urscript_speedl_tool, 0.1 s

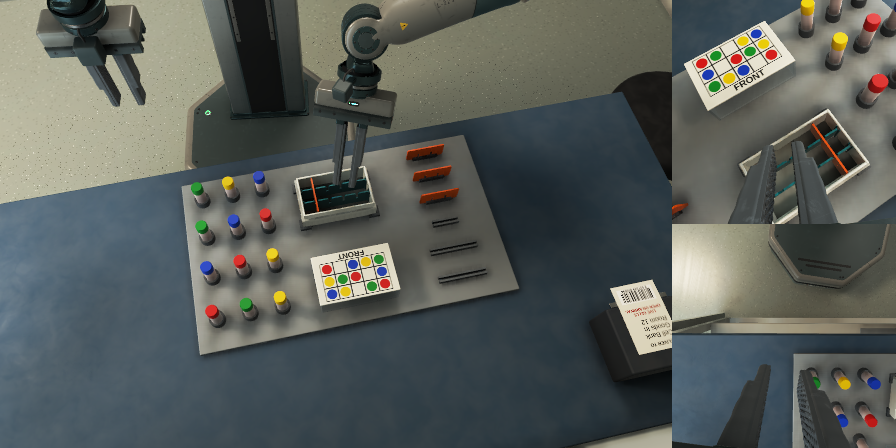R -337 737 570, 0 100 0, 100 0 6, 28. L 13 885 503, -11 87 -49, -98 0 22, 17. Base. Camera 1791, 0 91 42, 100 0 0

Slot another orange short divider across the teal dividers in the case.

speedl(in_tool([0.000, 0.000, 0.000, 0.00, 0.00, 0.00]), a=5) # right
rq_move(199) # right
speedl(in_tool([-0.043, -0.108, -0.015, -0.35, 0.01, 0.60]), a=5) # left
rq_move(221) # left
set_base([0.000, 0.000, 0.00])
